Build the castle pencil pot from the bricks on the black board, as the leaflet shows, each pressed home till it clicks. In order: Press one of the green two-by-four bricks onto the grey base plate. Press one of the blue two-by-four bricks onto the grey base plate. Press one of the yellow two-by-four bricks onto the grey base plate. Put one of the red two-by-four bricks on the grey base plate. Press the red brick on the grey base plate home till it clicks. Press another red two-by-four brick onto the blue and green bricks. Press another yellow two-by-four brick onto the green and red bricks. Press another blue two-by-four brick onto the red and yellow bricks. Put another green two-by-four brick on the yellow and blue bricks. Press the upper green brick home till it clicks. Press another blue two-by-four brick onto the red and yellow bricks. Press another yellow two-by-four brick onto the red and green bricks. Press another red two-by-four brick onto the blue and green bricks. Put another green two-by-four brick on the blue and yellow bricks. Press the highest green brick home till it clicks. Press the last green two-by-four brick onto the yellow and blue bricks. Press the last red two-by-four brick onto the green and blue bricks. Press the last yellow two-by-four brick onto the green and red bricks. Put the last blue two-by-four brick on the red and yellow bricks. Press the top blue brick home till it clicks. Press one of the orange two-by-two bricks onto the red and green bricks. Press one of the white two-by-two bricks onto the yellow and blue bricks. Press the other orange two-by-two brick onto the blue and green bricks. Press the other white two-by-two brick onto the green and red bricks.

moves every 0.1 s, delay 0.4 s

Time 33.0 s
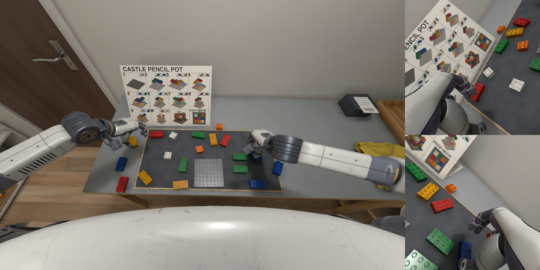C558 R548647328500600500494500600054t515512624i524581625m506581625r490540566l479539560e626579269 L429637334500600500445500417053t515487625i523419625m506419625r490460566l479461560e362579253 E499558

R499505499
R500501500500500500500
hold
R500500500
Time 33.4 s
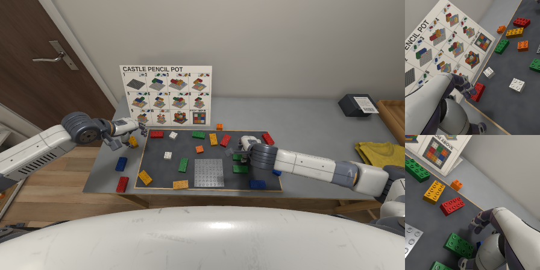C558 R541657328500600500506500600054t515512624i524581625m506581625r490540566l479539560e617593273 L429637334500600500445500417053t515487625i523419625m506419625r490460566l479461560e362579253 E499558

R500504500t500505500i500495500m500495500
R499510500500500499500e497503502
R499516500t500505500i500495500m500495500e495505502
R499516501t500504500i500495500m500495500e496505501
R500513500t500504500i500495500m500495500e497504499
